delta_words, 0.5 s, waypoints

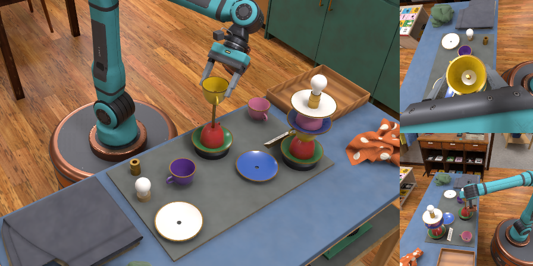R 66 769 1046, -39 74 -55, -82 0 58, 77. Camera 1022, 2 67 74, 100 -3 0

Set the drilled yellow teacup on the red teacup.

R down 88 tipaway 0 close 10
